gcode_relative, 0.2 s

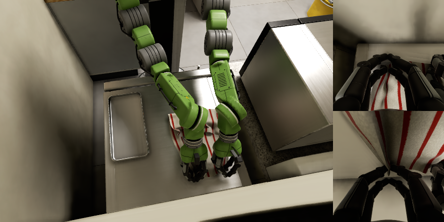R 796 -84 27, 57 -6 -82, 10 99 0, 0, tips 18 -6 149, 18 10 148, -18 7 148, -18 -6 148. L 808 34 26, 58 -6 -82, -10 -99 0, 0, tips 18 4 148, 18 -9 149, -18 -9 147, -18 7 147. Base. Camera 857 -208 743, -43 11 -90, 25 97 0

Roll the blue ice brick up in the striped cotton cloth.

T1 G91 G1 X-0.9 Y-0.1 Z1.7
T1 M100 (thumb) 0.9 17.3 -10.7
T1 M100 (index) 0.0 -23.3 -14.9
T1 M100 (middle) 0.0 -22.0 -15.3
T1 M100 (ring) 0.0 23.4 -16.4
T2 G91 G1 X-0.6 Y0.5 Z1.3
T2 M100 (index) 0.0 1.3 0.0
T2 M100 (middle) 0.0 2.2 -0.1
T2 M100 (ring) 0.0 -2.0 0.0
